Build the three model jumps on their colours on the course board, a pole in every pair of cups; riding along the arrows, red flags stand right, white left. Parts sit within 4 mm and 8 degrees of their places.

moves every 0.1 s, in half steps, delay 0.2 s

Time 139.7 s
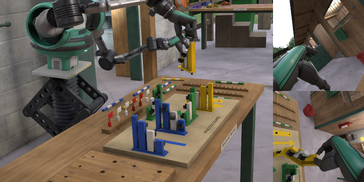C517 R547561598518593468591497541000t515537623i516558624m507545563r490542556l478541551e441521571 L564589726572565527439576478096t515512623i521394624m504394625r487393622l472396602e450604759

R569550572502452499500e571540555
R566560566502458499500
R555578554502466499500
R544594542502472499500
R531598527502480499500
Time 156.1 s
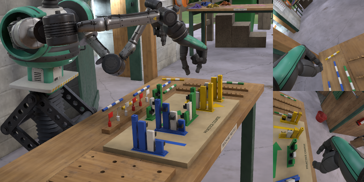C517 R539575553498600499591502541012t515528624i515566625m506543574r490540566l479539560e438528522 L525573697500600500472500404000t515459625i517448626m506456569r490459562l478460556e465588655

L505496497502502499500
L516486491503508496500
L532474483505518493500e512494509
L548462471507528487500t500496499l500499500e519492517
L565450460511536483500e525488521
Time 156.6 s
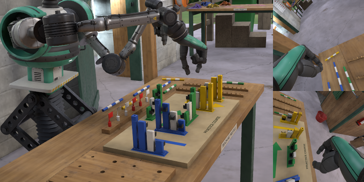C517 R539575553498600499591502541012t515528624i515566625m506543574r490540566l479539560e438528522 L529570695502600502466503406000t515458624i517447626m506456569r490459561l478461555e466587656

L575436445514542481500i501504498e530482522
L580426429517550481500t501496498i501504499e534476525
L583420414521558479500e537472530
L582420400525562479500e540470535
L575424388526566481500e542466539
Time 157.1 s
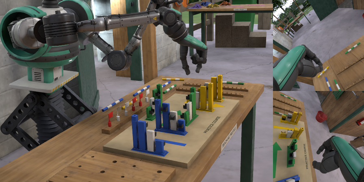C517 R540575553498600499591502541012t515528624i515566625m506543574r490540566l479539560e438528522 L547556682518598510437520425000t515458624i518447626m506456568r490459561l478460555e475582663

L569434380529568486500t500496499e541460541
L561450378533568489500e539454547
L552470383534566495500e538452552
L545494395532564501500e535448556
L542516415530558509500e530446559
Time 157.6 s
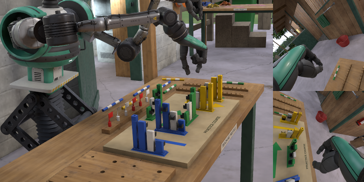C517 R539575553498600499591502541012t515528624i515566625m506543574r490540566l479539560e438528522 L567539649539590521410542487000t515459624i518448626m506456568r490459561l478460555e486570674

L539536438527552515500e524444560
L535554465521544521500i500503499e519446560
L532564492513536525500e514448563
L531568519508526527500e508450564
L529566544502518529500t500497498e504450562
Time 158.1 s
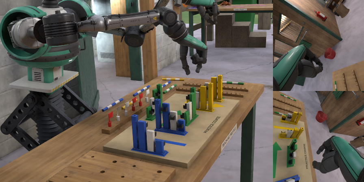C517 R539575553498600499591502541012t515528624i515566625m506543574r490540566l479539560e438528522 L577547636537590525410528532000t515459624i518448626m506456568r490459561l478460555e492555688

L527560561495512528500e499454560
L525550575491504525500e495456557
L521540584487498523500e492458557
L519532588485494522500e488462552
L518522586483490519500e486468544
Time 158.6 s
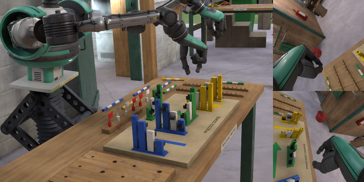C517 R539575553498600499591502541012t515528624i515566625m506543574r490540566l479539560e438528522 L583563650516596521409506542000t514459623i518448626m506456568r490459561l478460555e492543703

L516512583483488514500e484476538
L511508574482488510500e487482535
L508504564483490507500e490486528
L507502553487492505500e490486524
L505500538490492503500e493490516
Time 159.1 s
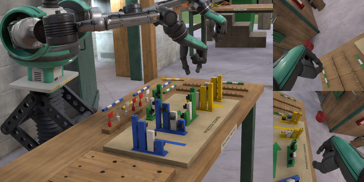C517 R539575553498600499591502541012t515528624i515566625m506543574r490540566l479539560e438528522 L587568671502600507406499533000t514459623i518448626m506456568r490459561l478460555e489536713

L504500523e496494509
L500498509498498501500
hold
hold
hold
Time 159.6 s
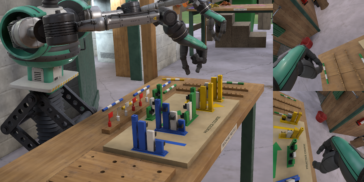C517 R540575553498600499591502541012t515528624i515566625m506543574r490540566l479539560e438528522 L588569678499600501404499529000t514459623i518448626m506456568r490459561l478460555e488535716

B500500498
B499501487
B499501469
B498502452
B498502442
B498502440
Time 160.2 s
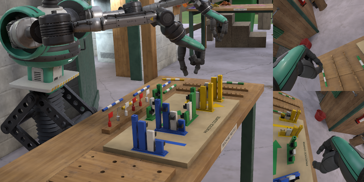C517 R534575545498600499593502536012t515528624i515566625m506543574r490540566l479539560e428528519 L590569667499600500406499535000t514459623i518448626m506456568r490459561l478460555e494535709

B498502447
B499502461
Lt500496499 B499501480
Li500504498
Lt501496499
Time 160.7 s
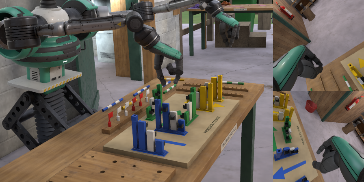C517 R515575522498600500598502518012t515528624i515566625m506543574r490540566l479539560e409528517 L591568632500600501414499551000t514459623i518448626m506456568r490459561l478460555e504535693

Li500503499
hold
hold
Li501504499
hold
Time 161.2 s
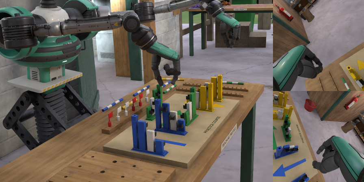C517 R515575523498600500598502518012t515528624i515566625m506543574r490540566l479539560e409528517 L592569632499600501414499551000t514459623i517447626m506456568r490459561l478460555e504535693

hold
L500518500
L500542500
L501570502
L501588502
L499600503
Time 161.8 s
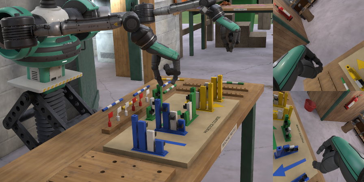C517 R515575523498600500598502518012t515528624i515566625m506543574r490540566l479539560e409528517 L592579632499600501414499551000t514459623i518448626m506456568r490459561l478460555e504538694

L498604501i500503499
L498606501e496536497
L500606500e497534490
L500596500e496534489
L500586500e496534484
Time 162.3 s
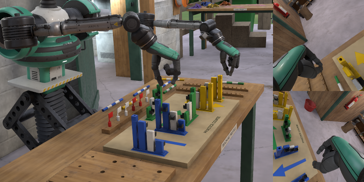C517 R515575523498600500598502518012t515528624i515566625m506543574r490540566l479539560e409528517 L592607633499600501414499551000t514459623i517448626m506456568r490459561l478460555e503548693

L500564500e495526487
L498542501e497516490
L497520499
hold
hold
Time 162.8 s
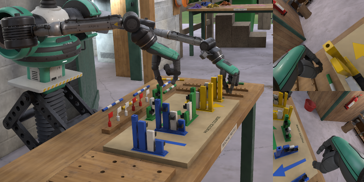C517 R515575523498600500598502518012t515528624i515566625m506543574r490540566l479539560e409527517 L591620632499600501414499551000t514459623i517448626m506456568r490459561l478460555e502554690

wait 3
Lt501497499
L501498502
hold
L500498500t500497499
hold
L500500500
L497510499
L496522500
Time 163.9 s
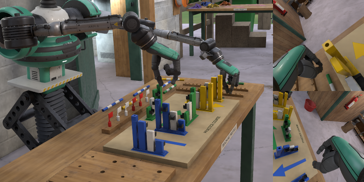C517 R515575523498600500598502518012t515528624i515566625m506543574r490540566l479539560e409528517 L592620633500600501414499551000t514459623i517448626m506456568r490459561l478460555e502554690

L496528502
L498528501
L499522498
L500516500
L492506507
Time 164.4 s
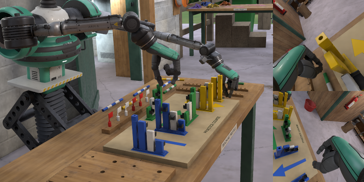C517 R515575523498600500598502518012t515528624i515566625m506543574r490540566l479539560e409528517 L591626633499600501414499552000t514459623i517448626m506456568r490459561l478460555e502557688

L481502511
L473500517
L468500520
L464498522
L461498521498502501500
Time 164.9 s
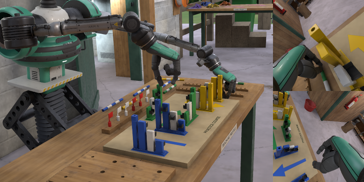C517 R515575523498600500598502518012t515528624i515566625m506543574r490540566l479539560e409528517 L586627636500600501414499551000t514459623i517448626m506456568r490459561l478460555e500557697

L458500523
L457500526
L457500526e483484548
L457500526
L457498526
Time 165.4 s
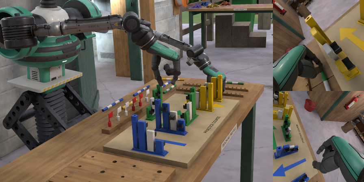C517 R515575523498600500598502518012t515528624i515566625m506543574r490540566l479539560e409528517 L576627641500600500415500552000t514459623i517448626m506456568r490459561l478460555e496555710

L457498526
L459500525
L462500523
L464500522i501502499
L468500520
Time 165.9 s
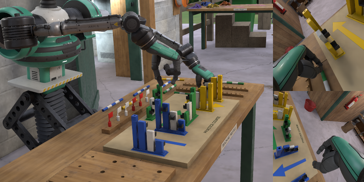C517 R515575523498600500598502518012t515528624i515566625m506543574r490540566l479539560e409528517 L564627649500600500415500552000t514459623i517448626m506456568r490459561l478460555e490552721

L472500515
L477498513i500503499
L486498508
L496494502
L504488498
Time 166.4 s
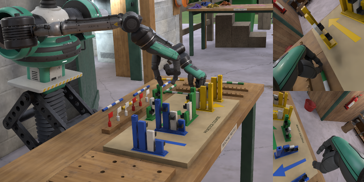C517 R515575523498600500598502518012t515528624i515566625m506543574r490540566l479539560e409528517 L558627653500600500415500552000t514459623i518447626m506456568r490459561l478460555e486549727

L505478497
L504468498
L502464499
L502474499
hold
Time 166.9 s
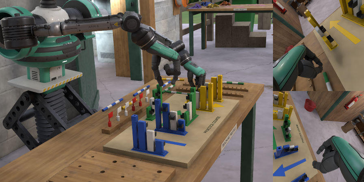C517 R515575523498600500598502518012t515528624i515566625m506543574r490540566l479539560e409528517 L559622652500600500415500552000t514459623i518447626m506456568r490459561l478460555e486548727

hold
L500500500
hold
hold
L500488500
L500478500
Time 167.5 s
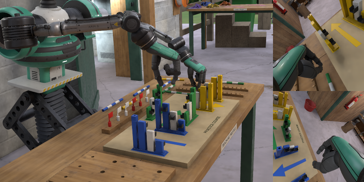C517 R515575523498600500598502518012t515528624i515566625m506543574r490540566l479539560e409528517 L559620652500600500415499552000t514459623i518447626m506456568r490459561l478460555e486548727

L500474500
L498480501
L498486501
L500494500
Lt501497499
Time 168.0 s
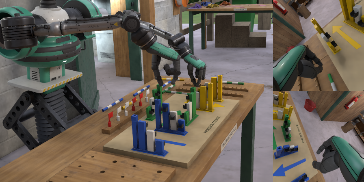C517 R515575523498600500598502518012t515528624i515566625m506543574r490540566l479539560e409528517 L559615652500600500415499552000t514459623i518447626m506456568r490459561l478460555e485546728

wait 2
Lt500503501i499495502
Lt500516503i498475503m500500501r500500501
Lt498539503i497459501m500500504r500500502l501501501
Lt501547499i499460497m500500505l501501503
Lt502535496i500470494m500501504r500500502l501501503
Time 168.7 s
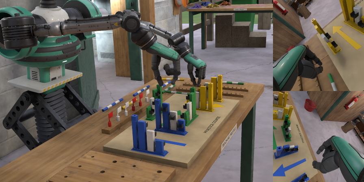C517 R515575523498600500598502518012t515528624i515566625m506543574r490540566l479539560e409528517 L559615652500600500415499552010t514469626i516431629m506456569r490459561l478460555e486546728

Lt501520496m500500502r500500502
Lt500508498r500500502l500500502
Li500499500
Lr500501502
hold
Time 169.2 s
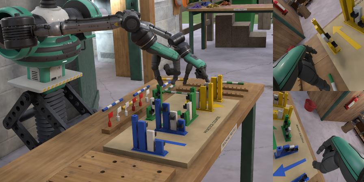C517 R515575523498600500598502518012t515528624i515566625m506543574r490540566l479539560e409528517 L559615652500600500415499552073t515513623i516393623m506457574r490459565l479461559e486546728

hold
hold
Lt500499500i499501500e497518499
Le494526501
L498502501e495528498
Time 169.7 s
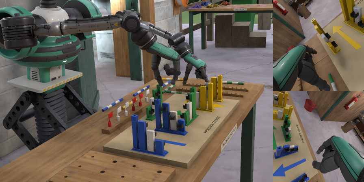C517 R515575523498600500598502518012t515528624i515566625m506543574r490540566l479539560e409528517 L559615652499600500415499552072t515513623i515395624m506456574r491460566l479461560e485548728

Le493528499
Le492532498
Le490534499
Le489536497
L500500500e488540495
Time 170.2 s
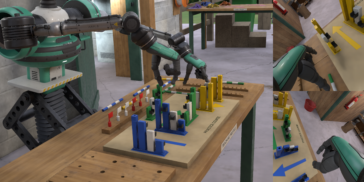C517 R515575523498600500598502518012t515528624i515566625m506543574r490540566l479539560e409528517 L559615652499600500415499552071t515512623i515395623m506456574r491460566l479461560e483556728

Le486546492
Le484552488
Le483556482
L501498502e480562477
Le478566469
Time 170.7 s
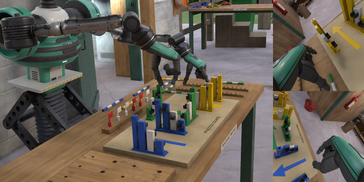C517 R515575523498600500598502518012t515528624i515566625m506543574r490540566l479539560e409528517 L559615652499600500415499552071t515512623i515395623m506456574r491460566l479461560e479568725

Le479566461
Le478566455
L500500500502498499500e481554458
Le489528476
hold
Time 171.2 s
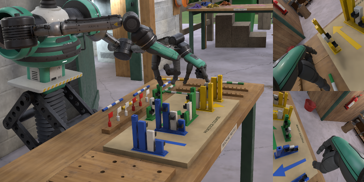C517 R515575523498600500598502518012t515528624i515566625m506543574r490540566l479539560e409528517 L559615652499600500414499552071t515512623i515395623m506456574r491460566l479461560e474585715

hold
hold
R500516500 L488500516t500493502i500509502
R502534499 L474500535t500488502i500515502
R502552499 L457498555500498500500t500486501i500516496
R500558500 L444498572i500512491
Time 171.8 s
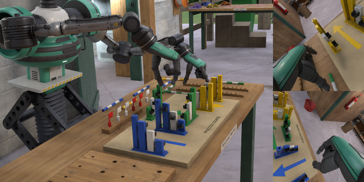C517 R515577523498600500598502518012t515528624i515566625m506543574r490540566l479539560e409529517 L557615654500600501414499551065t515508624i515400625m506456574r491460566l479461560e471585718

R498552501 L435500581500496500500i501511484e421494559
R498536501 L433500585500496500500t500499497i501511487e411500549
R500518500 L434500587499496503500t500494492i501510492e407504538
R500506500 L434500587501496502500t501489484i501510498
L434504587501496502500t501490485i501505500
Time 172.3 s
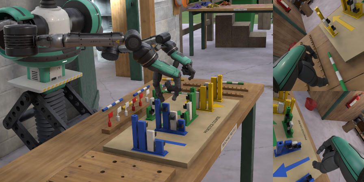C517 R515589523498600500598502518012t515528624i515566625m506543574r490540566l479539560e409534516 L542615674500600500413500549040t515495623i516424608m506456574r491460566l479461560e450585732

L434512584501496502500t501491490i501505500
L443528575501496502500t501491496i501504500
L455540559t501490499i500503500
L474542535t500500499i500502499
L488536516t500496498i501507497m500500498r500499498l500500498
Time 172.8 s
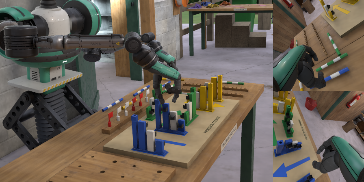C517 R515589523498600500598502518012t515528624i515566625m506543574r490540566l479539560e409534516 L525619696500600500411500546016t517477607i518434608m506456574r491460566l479461560e426586734

L496522505t500498500i500501500m500500501r499500500l500501500
Lm500500501l500500501
Li499498501m500500501r500500501l500500501
L500500500500498500500t501498500i500498501
L500500500
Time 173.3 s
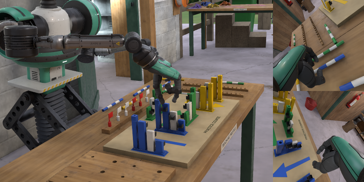C517 R515590523498600500598502518012t515528624i515566625m506543574r490540566l479539560e409534516 L523625698499600500411499546013t517474606i518436607m506457574r490460566l479461560e423586733

hold
hold
Re500516500
Re500538500
Re498550501
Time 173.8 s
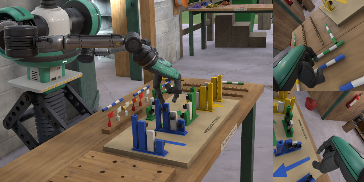C517 R515589523498600500598502518012t515528624i515566625m506543574r490540566l479539560e409535516 L523625698499600500411499545011t518472606i518434608m506457574r490460566l478461560e422586733

R497502499e499554503
R499500498e501554506
R499500498e506552511
R499502498501502502500e508552514
Re510552518
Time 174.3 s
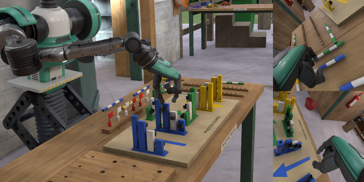C517 R515589523498600500598502519012t515528624i515566625m506543574r490540566l479539560e409549518 L523625698499600500411499545011t518472606i518434608m506457574r490460566l478461560e422586733

Re512554521
R499500498e512552525
R497502499e514552529
Re518550533
R498502501e521548539
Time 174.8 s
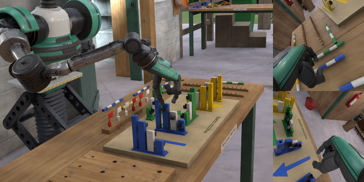C517 R515589523498600500598502518012t515528624i515566625m506543574r490540566l479539560e413563524 L523625698499600500411499545011t518472606i518434608m506457574r490460566l478461560e422586733

Re523544542
R500502500e527540545
Re529536548
R500502500e531530552
Re533524555
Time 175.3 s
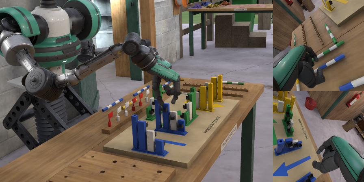C517 R515590523498600500598501518012t515528624i515566625m506543574r490540566l479539560e419574535 L523625698499600500411499545011t518472606i518434608m506457574r490460566l478461560e422586733

R498502501501500502500e524516539
Re511506517
R499500498498500501500
hold
hold
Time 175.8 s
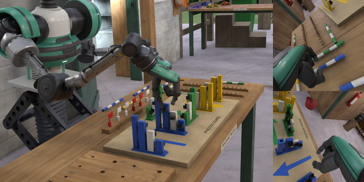C517 R515590523498600500598502518012t515528624i515566625m506543574r490540566l479539560e424578543 L523625698499600500411499545011t518472606i518434608m506457574r490460566l478461560e422586733

L498510501500502500500
L497522499
L497530499
L499530498t500497500i500503500
L500524500t500498500i500502499
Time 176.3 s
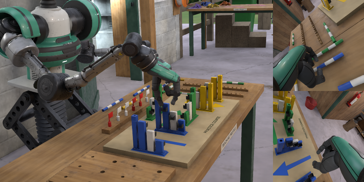C517 R515590523498600500598502518012t515528624i515566625m506543574r490540566l479539560e424578543 L523629698499600500411499546011t518472606i518434608m506457574r490460566l478461560e422587732

L500516500t500496499i500504498m500500497r500500497l501500498
L500508500t500501500i500501500m500499500r499500500l501500500
Lt499499500i500502500m500499500r500500499l500500499
Lt500497499i501504499m500500498r500499498l500500498
Lt500495498i501505498m500500497r500500497
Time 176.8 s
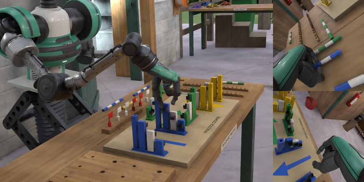C517 R515589522498600500598502518012t515528624i515566625m506543574r490540566l479539560e424578543 L523632698499600500411499546007t517469606i518438607m506456573r490460565l479461559e421587731

Li501505498m500500497r500500497l501499497
Lt500497499i500503499m500500497r500500497
Li500503500m500500497r500500497l501499498
Lt500497499m500500497r500500497l500500498
L500496500t501496499i501504499m500500497l500500498
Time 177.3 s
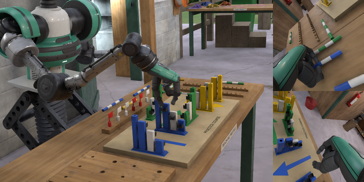C517 R515589522498600500598502518012t515528624i515566625m506543574r490540566l479539560e423578543 L523632698499600500411499546001t517465605i519442606m506456568r490459561l479460555e421587731

L500486500m500500497r500499497l500500498
L500468500t501496499i501504499m500500497l500499498
L498446501t500495499m500499498
L500426500i500505498m500499498r500499499l500499499
L499426498l500499499
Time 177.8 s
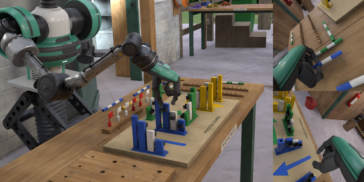C517 R515590523498600500598502518012t515528624i515566625m506543574r490540566l479539560e424578543 L523624698499600500411499546000t518464606i519443607m506455563r490459557l478459552e422586732

L500440500
L500462500t501495498r499499499
L500482500
hold
hold
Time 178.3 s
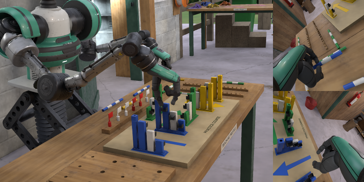C517 R515590523498600500598502518012t515528624i515566625m506543574r490540566l479539560e423578543 L523613698499600500411499546001t518464606i518443607m506455562r490457556l478458551e425584735

hold
hold
hold
L500502500
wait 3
B500499495
B501494482
